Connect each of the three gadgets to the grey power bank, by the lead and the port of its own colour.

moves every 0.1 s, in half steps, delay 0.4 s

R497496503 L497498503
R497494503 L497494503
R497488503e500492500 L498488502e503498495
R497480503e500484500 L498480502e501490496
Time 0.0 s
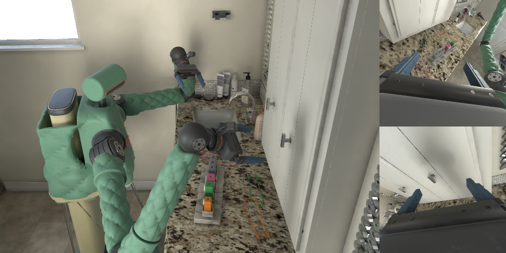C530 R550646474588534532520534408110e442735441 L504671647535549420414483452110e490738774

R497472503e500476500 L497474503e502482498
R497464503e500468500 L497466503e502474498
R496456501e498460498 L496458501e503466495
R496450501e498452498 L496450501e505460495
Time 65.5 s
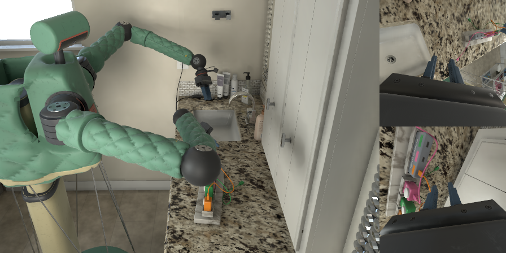C530 R529717575562578508568441543026e502648447 L524707684523580445447463424030e399630764

R536518494532532518500e489530488 Le518498498
R536522494533534519500
R534528495529534520500
R536526494529536520500
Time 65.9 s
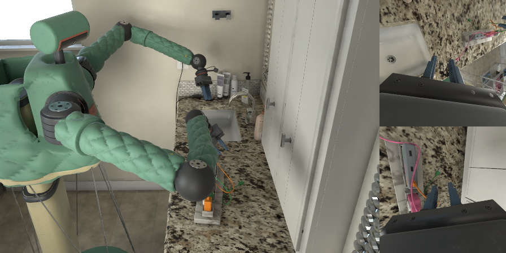C530 R537720574554583514583445509026e499655442 L524707684523580445447463424030e399629764

R533532493529536522500
R531538493527536523500
R530542496525536523500
R524544497521534522500e501536512
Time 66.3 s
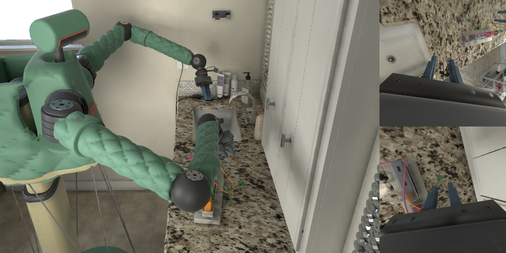C530 R545725573546587519588458479026e496660439 L524707684523580445447463424030e399630764

R520548496519532520500e501532512
R516546497516528517500
R511544496514524515500
R507544496511518512500
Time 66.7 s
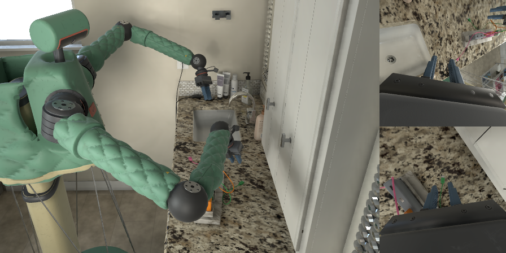C530 R552736572535590526582483446026e494671439 L524707684523580445447463424030e399630764

R503538497508510507500
R500534498
R500524498
R498512498
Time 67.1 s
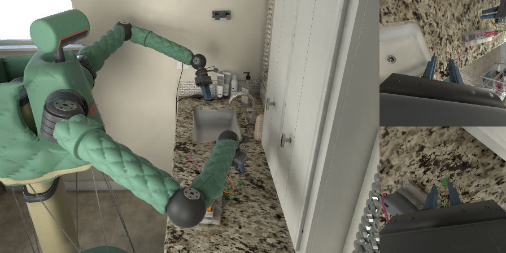C530 R555745572530591529573498431026e493676439 L524707684523580445447463424030e399630764

hold
hold
hold
hold
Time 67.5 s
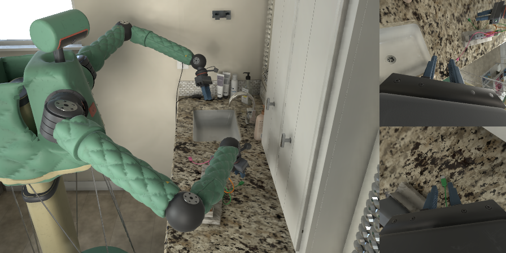C530 R556752572529591530571501429026e492680440 L524707684523580445447463424030e399630764

R502512500
R505526503
R505536505
R505538505500498498500
R505536503e509514521
R502530502
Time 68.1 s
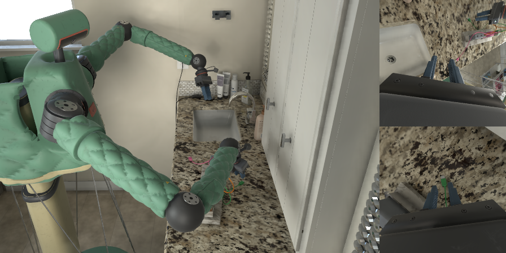C530 R556754572529591530571501429026e492682441 L524707684523580445447463424030e399630764

R500520500
R498514498
R500506498
hold
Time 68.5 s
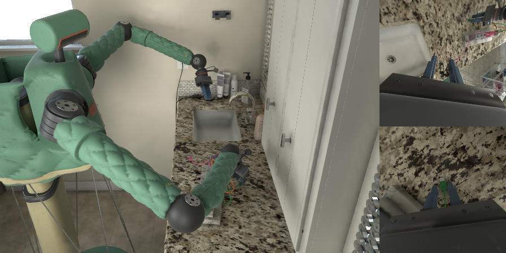C530 R558763574529591530571500430026e493685444 L524707684523580445447463424030e399630764

R498498498500500500474
hold
hold
R498498498
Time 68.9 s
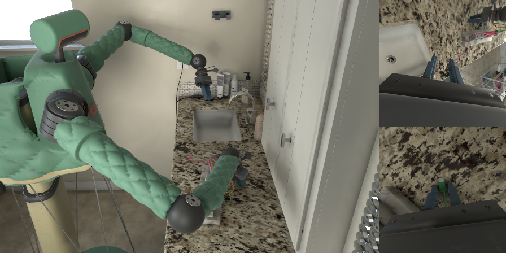C530 R558766574529591530571500430026e492687444 L524707684523580445447463424030e399630764

hold
hold
hold
hold
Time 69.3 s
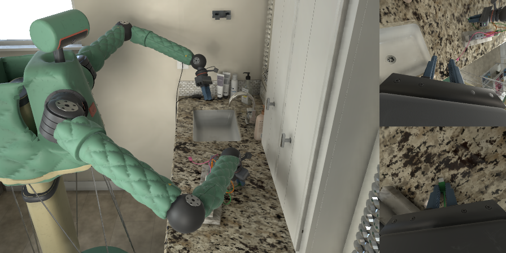C530 R558766574529591530571500430015e492687444 L524707684523580445447463424030e399630764

R498482498
R498462498
R500440498
R498422498
R492410500497496497500e512462497
R487400499494488491500e514452497
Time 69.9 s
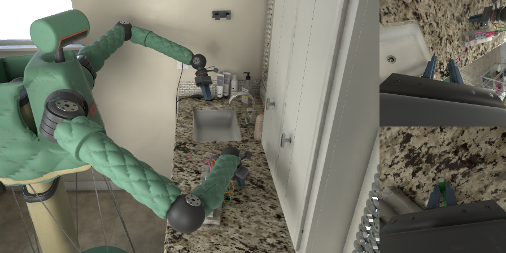C530 R558763574529591530571500430015e492686444 L524707684523580445447463424030e399630764

R480396502488478484500e514450497
R471402506483472477500e515452501
R465408508480468472500e518446508
R463420508476466473500e519448510
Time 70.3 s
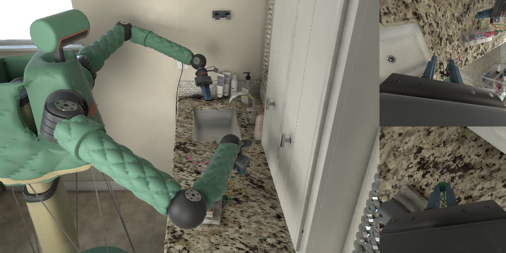C530 R557746574531590530573498432015e493679442 L524707684523580445447463424030e399630764

R461430508474466475500
R459438511474466475500
R461448510474468475500
R462452512472470475500
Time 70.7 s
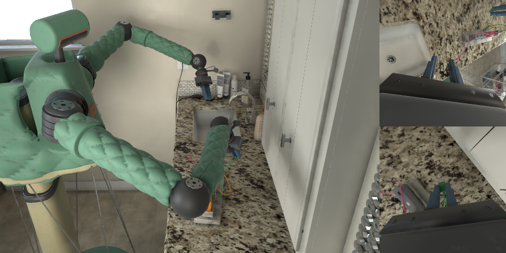C530 R551726576541588525584475451015e496667440 L524707684523580445447463424030e399630764

R462458512470470476500
R464464512468470476500
R466470513467470479500e526462544
R468474513465470479500e527456547
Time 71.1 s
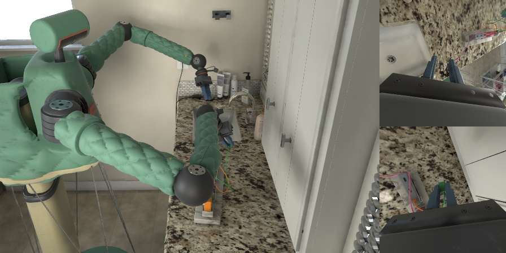C530 R542712579553582519585449484015e500656443 L524707684523580445447463424030e399630764

R470480513465472479500e527458547
R472484512465474479500
R474488514463474479500
R476492513463474481500
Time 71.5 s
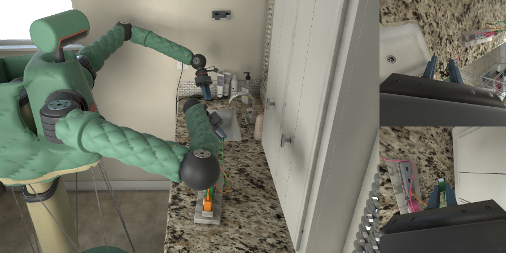C530 R535706582563576513574435518015e504646451 L524707684523580445447463424030e399630764

R478500513461476482500
R481504514459478482500
R483508514458478485500
R486514513458478485500
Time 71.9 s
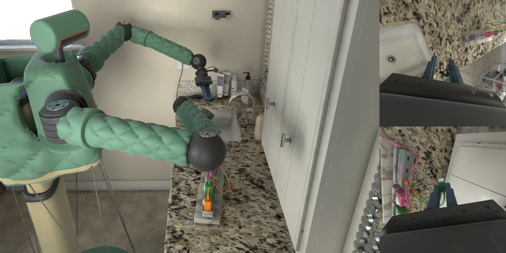C530 R529703586573568506557434550015e509638461 L524707684523580445447463424030e399630764

R490522512458480485500e520470575
R490528512456482485500
R492532512456484487500
R496540509459484488500
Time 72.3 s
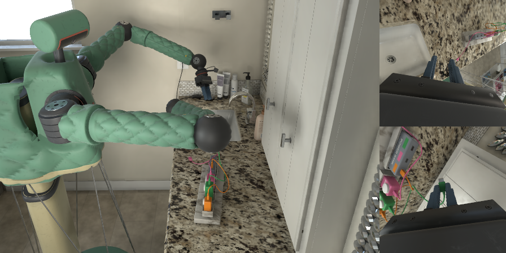C530 R526706589581559499538448577015e514631475 L524707684523580445447463424030e399630764

R497544507461486490500
R499548504463488492500
R501550504468490493500
R500548502474492493500
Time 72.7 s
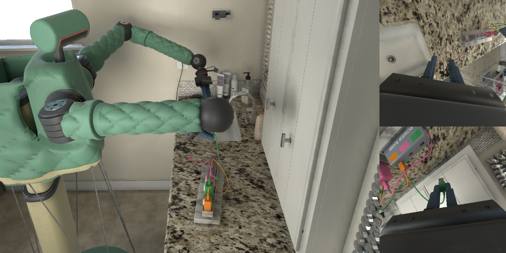C530 R525714592587549493523474594015e517626493 L524707684523580445447463424030e399630764

R498544500485496497500
R498540500494500499500
R498532498498500500500
R497524497
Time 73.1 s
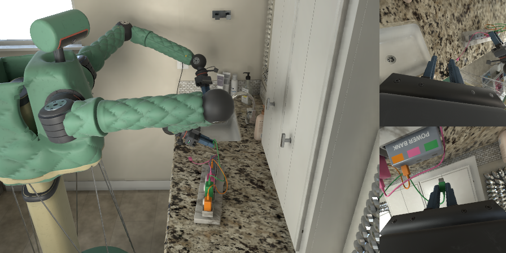C530 R526725594591541489514497599015e519628508 L524707684523580445447463424030e399629764

R497512497
R498502498
hold
hold
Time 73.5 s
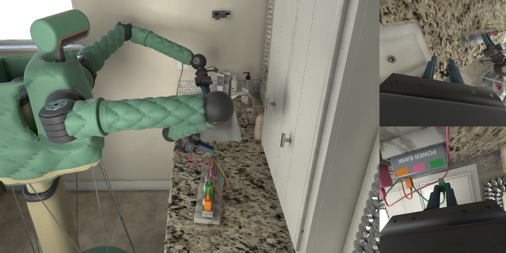C530 R526733594591540488513500599015e520633511 L524707684523580445447463424030e399629764

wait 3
R500498498
R498500500
R498502500498498500500
R498504502498498502500
R498502500
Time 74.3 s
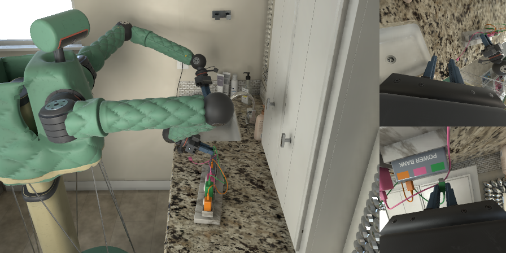C530 R526733594591541488513500599015e520633512 L524707684523580445447463424030e399629764

R498502498
R497502497
R497502495
R499502494
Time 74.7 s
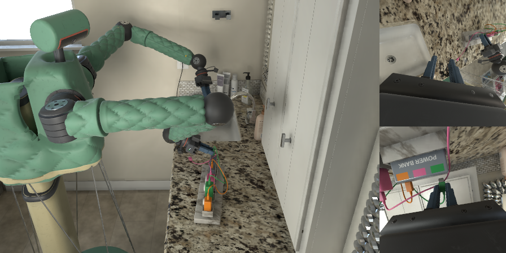C530 R526734595590541488512501599015e520633512 L524707684523580445447463424030e399629764

R499502494
R497504495
R497504497
R500506498
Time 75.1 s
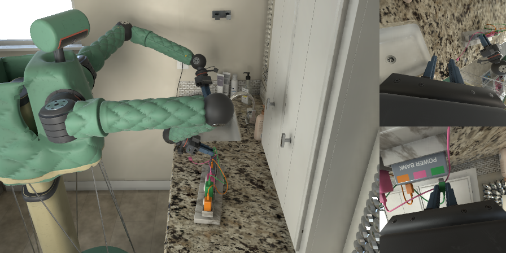C530 R526735595590542488512501599015e520634512 L524707684523580445447463424030e399629764

R500508498
R500510498
R500512498
R500514498
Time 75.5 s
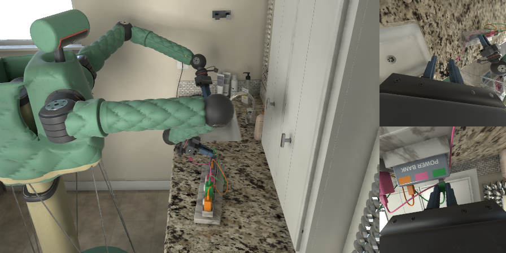C530 R526736594590541488512501599015e520635512 L524707684523580445447463424030e399629764

R499514496
R499512496
hold
hold
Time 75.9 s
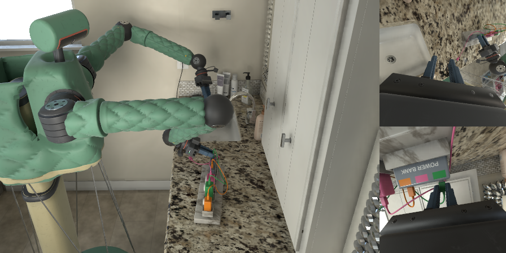C530 R526738594591541488512501599015e520636513 L524707684523580445447463424030e399629764

hold
R502506498499500504511
R502500498
R501500496501500504500
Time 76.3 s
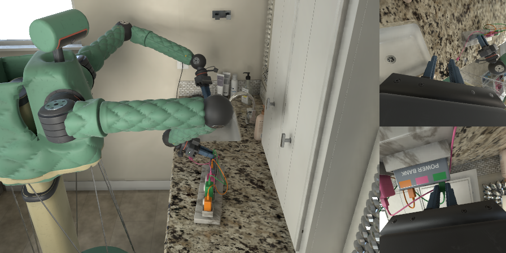C530 R526738594591540488512500599015e520637514 L524707684523580445447463424030e400629764

R497498497
R484490499
R467482501
R451476502
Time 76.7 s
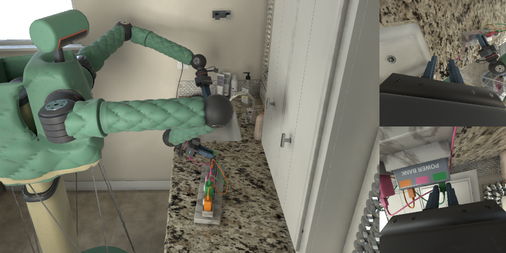C530 R526738594591541488512501599026e520636514 L524707684523580445447463424030e400630764

R444474506502500502500e499482533
R455478510512500510500e497468523
R468484513524500517500e500480480
R479494515534502525500
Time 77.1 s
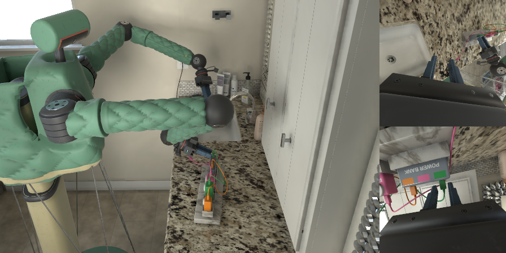C530 R522736595590541488512501599026e520636514 L524707684523580445447463424030e399629764

R485500517541504530500
R488504519542506534500
R486506521540508534500
R485506526536510535500
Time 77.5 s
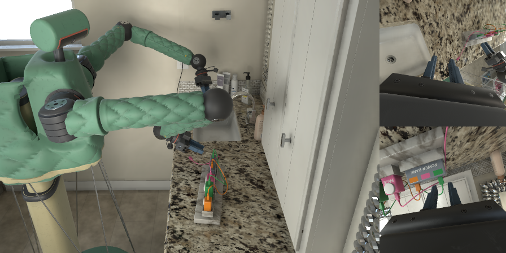C530 R513733598586551494513490599026e519631515 L524707684523580445447463424030e399629764

R486508528537510537500
R486510528535512538500
R487510525533512540500
R487510525529514541500
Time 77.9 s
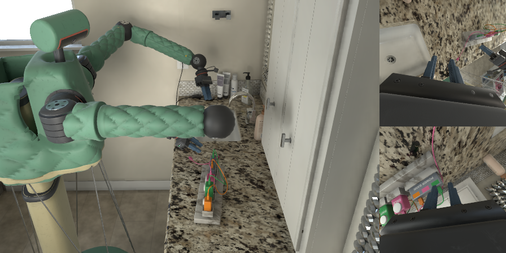C530 R510734603568573509527463589026e519640495 L524707683523580445447463424030e399629764

R485512524527516541503e490542463
R485512526525516542500e491540467
R485512526524516544500e490542472
R485514526522516544500
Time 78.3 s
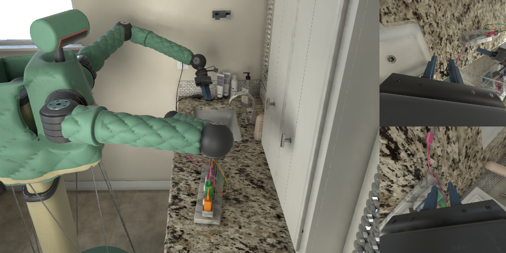C530 R507737610546586523548455575026e516650482 L524707684523580445447463424030e399629764

R486516521520516543500
R484518522516516546500
R484518522514518548500
R488516519512516545500
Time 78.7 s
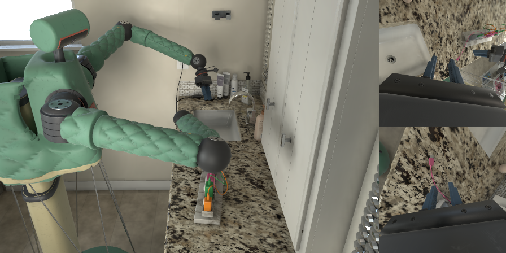C530 R505740615523591533568460562029e514656477 L524707684523580445447463424030e399629764

R489518515508514539500e493542506
R488516511506512536500e493540508
R490516508505510532500e493538508
R491516506502508528500
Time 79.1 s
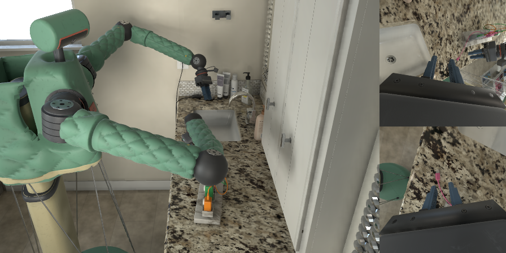C530 R502744620496591542586481548029e512666474 L524707684523580445447463424030e399629764

R493514504501506522500
R494516501501504514500
R498516500501502506500
R498510498
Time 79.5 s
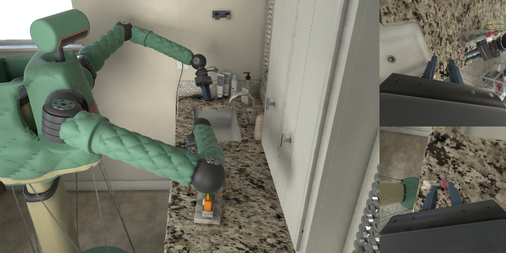C530 R500749623475585547592505539029e510675474 L524707684523580445447463424030e399629764

hold
R498496498500500500500
hold
hold
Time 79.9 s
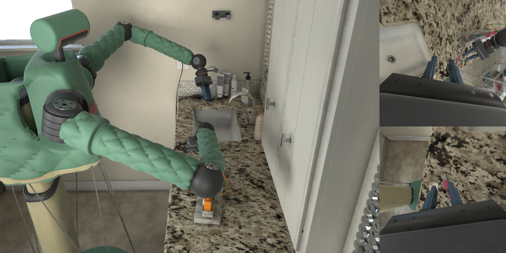C530 R499752624470583548592511538029e509679474 L524707684523580445447463424030e399629764

hold
R496510501500502502500
R493524508
R494534510501500504500
R494536510501500504500
R493534506
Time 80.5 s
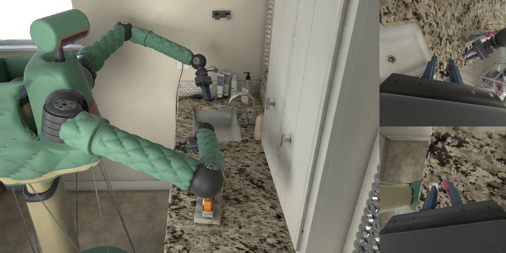C530 R499752624470583548592512537029e509679474 L524707684523580445447463424030e399629764

R497528503
R496520501
R496514499
R497506497
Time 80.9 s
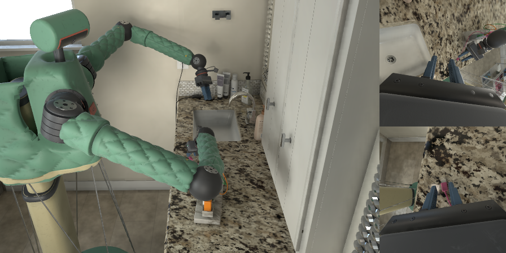C530 R498761626468582548592514537029e508686477 L524707684523580445447463424030e399629764

R498500498
hold
R498500498500500500471
hold
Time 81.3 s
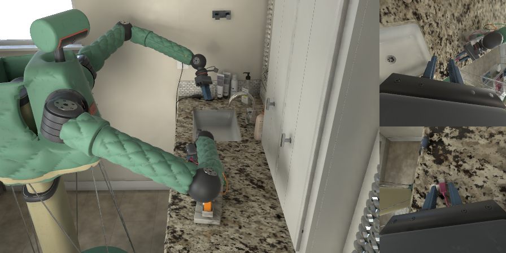C530 R498765627468581548592514537029e507688478 L524707684523580445447463424030e399629764

hold
R498500498
hold
hold
hold
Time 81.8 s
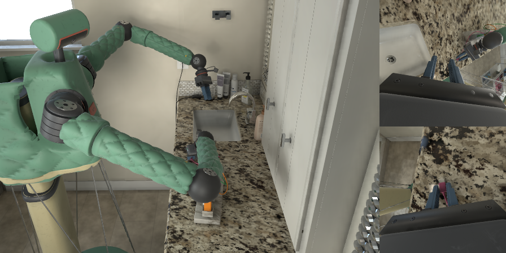C530 R498765627468581549592514537015e507688478 L524707684523580445447463424030e399629764

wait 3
R498482498
R498460498e509480504
R500434498e513466501
R497424497500500498500e512462499
R501434494498494482500
R504456489496486464500
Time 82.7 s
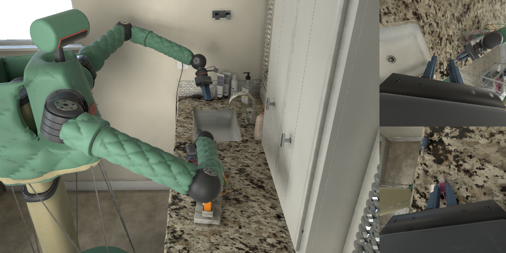C530 R498763627468581548592514537015e508685478 L524707684523580445447463424030e399630764

R505468485494482454500
R506474478492482453500
R507478474489480451500
R506480470486480454500
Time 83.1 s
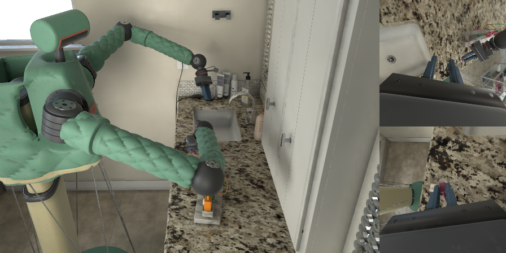C530 R498749626475585547592506540015e511674477 L524707684523580445447463424030e399630764

R505480468484480456500e513448522
R507480466482480455500e513446524
R506482464478480456500e513450530
R508482463477480458500e512450534
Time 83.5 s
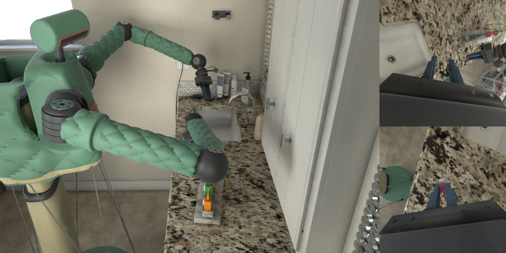C530 R500745622497591540583480551015e513665478 L524707684523580445447463424030e399630764

R510480461475480458500
R508484459471482461500
R510484459469482462500
R511484457467482462500
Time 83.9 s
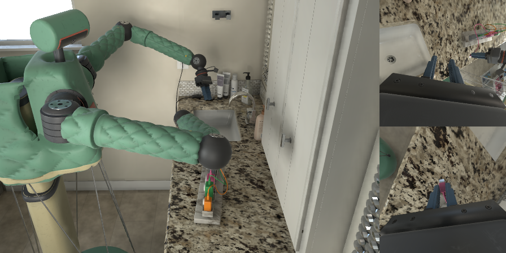C530 R502741615523593529564463567015e516654481 L524707684523580445447463424030e399629764

R511484457466484464500
R513482456464486465500
R515484456462488467500e504452565
R515486456463488469500e501456563
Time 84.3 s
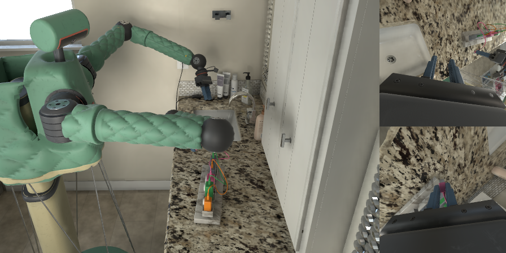C530 R504738607548587516541462583015e518642489 L524707684523580445447463424030e399629764

R516488460463490473500e501464559
R518490461466494477500e499472553
R523492464473496481500
R527496463481496488500
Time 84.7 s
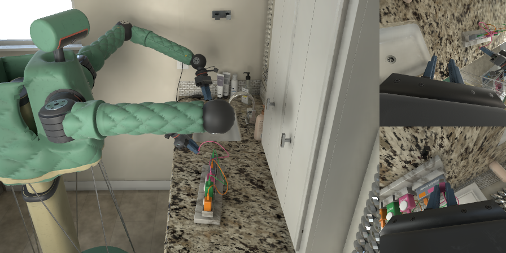C530 R508735598568574501523477595015e519631500 L524707684523580445447463424030e399629764

R530500467490498494500
R533504472
R531504483
R523502491
